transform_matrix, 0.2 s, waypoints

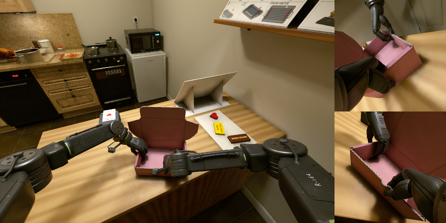R 439 -21 891, -13 14 -98, 99 6 -12, 0, tips 15 35 105, 18 44 104, 5 44 103, -10 41 101, -24 43 91. L 539 108 874, 0 0 -100, 12 99 0, 4, tips 12 -33 102, 14 -49 104, 3 -49 104, -10 -50 101, -24 -50 92. Base. Head -4 39. Camera 135 -5 1484, 78 -5 -63, -7 -100 0
right matrix: -0.042 0.991 -0.127 0.439 0.989 0.060 0.137 -0.021 0.143 -0.120 -0.982 0.891; gripper: 0.000; thumb: 0.015 0.035 0.105; index: 0.018 0.044 0.104; middle: 0.005 0.044 0.103; ring: -0.010 0.041 0.101; little: -0.024 0.043 0.091
left matrix: -0.993 0.117 -0.001 0.539 0.117 0.993 0.000 0.108 0.001 0.000 -1.000 0.874; gripper: 0.004; thumb: 0.012 -0.033 0.102; index: 0.014 -0.049 0.104; middle: 0.003 -0.049 0.104; ring: -0.010 -0.050 0.101; little: -0.024 -0.050 0.092
base: 0.000 0.000 0.000
head: -0.067 0.680

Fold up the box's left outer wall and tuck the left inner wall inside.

right matrix: -0.037 0.988 -0.147 0.436 0.990 0.056 0.132 -0.021 0.139 -0.141 -0.980 0.875; thumb: 0.015 0.042 0.103; index: 0.018 0.041 0.103; middle: 0.005 0.043 0.103; ring: -0.010 0.040 0.101
left matrix: -0.993 0.115 -0.001 0.541 0.115 0.993 -0.002 0.106 0.001 -0.002 -1.000 0.873; gripper: 0.000; thumb: 0.018 -0.062 0.085; index: 0.017 -0.033 0.097; middle: 0.004 -0.043 0.101; ring: -0.010 -0.048 0.101; little: -0.024 -0.048 0.091
